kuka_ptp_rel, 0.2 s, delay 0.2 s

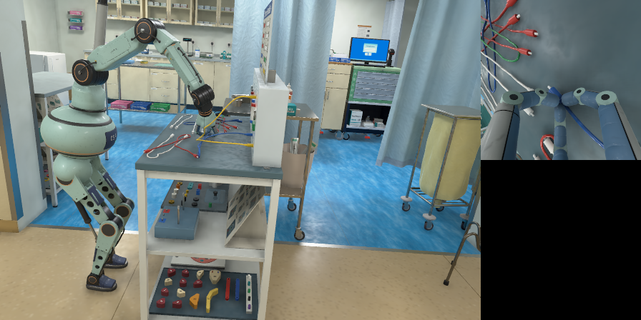R joints 20 45 86 44 60 47, 534 -54 879, 7 57 -82, -9 -82 -57, 6, tips 0 -12 130, 10 5 132, -10 4 133. Torso joints 274. Base. Camera 687 -1699 1336, 0 94 -33, 100 2 7

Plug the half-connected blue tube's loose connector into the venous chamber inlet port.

PTP_REL {A1 0.14, A2 -0.51, A3 -1.30, A4 -0.68, A5 1.42, A6 1.28}
GRIP(0.0)
SET_thumb({thumb_x 0.0, thumb_y 1.5, thumb_z -0.9})
SET_index({index_x -1.0, index_y -0.5, index_z -0.5})
SET_middle({middle_x 1.1, middle_y -0.1, middle_z -0.9})
